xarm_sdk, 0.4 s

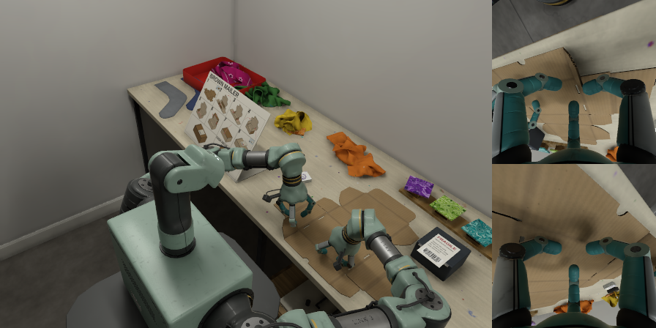R 545 -14 15, 9 35 -93, -1 94 35, 40, tips 0 -29 133, 24 14 133, -24 14 133. L 514 135 56, 4 -22 -98, -20 96 -22, 36, tips 0 23 127, 24 -14 133, -24 -14 132. Base. Camera -149 -433 984, 48 61 -63, 80 -60 3
right.set_servo_cartesian([544.9, -13.8, 14.8, 159.7, 4.7, 178.7])
right.set_gripper_position(241)
right.move_thumb(0.0, -28.7, 133.2)
right.move_index(24.3, 13.8, 132.8)
right.move_middle(-24.1, 13.9, 132.8)
left.set_servo_cartesian([514.3, 135.4, 55.5, -167.4, -0.4, -168.4])
left.set_gripper_position(218)
left.move_thumb(0.0, 22.6, 127.3)
left.move_index(24.5, -13.9, 132.6)
left.move_middle(-24.0, -14.2, 132.5)
base.move(0.0, 0.0, 0.0)

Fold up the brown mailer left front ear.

right.set_servo_cartesian([544.0, -13.6, 3.6, 157.9, 4.0, 178.6])
right.set_gripper_position(257)
right.move_thumb(0.0, -32.0, 135.5)
right.move_index(24.6, 13.9, 132.9)
right.move_middle(-24.4, 13.9, 132.9)
left.set_servo_cartesian([516.0, 88.4, 59.5, -164.8, -1.3, -168.6])
left.set_gripper_position(215)
left.move_thumb(0.0, 22.3, 132.1)
left.move_index(24.5, -14.5, 132.1)
left.move_middle(-24.4, -14.3, 132.0)
base.move(0.0, -0.1, 0.0)
